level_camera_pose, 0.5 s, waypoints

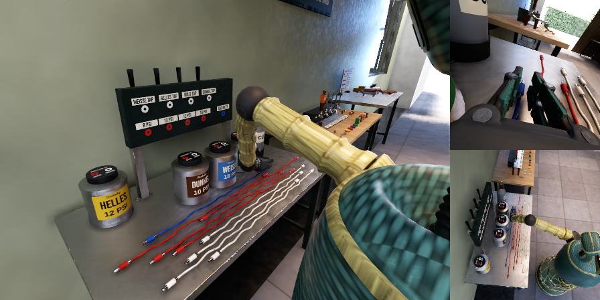R 264 589 1189, 63 31 72, 75 1 -66, 21. Base. Camera 638, 0 39 92, 100 0 0
R566647547563531572575501434021 B500500500

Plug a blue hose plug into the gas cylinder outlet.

R568653550566531569572501431021
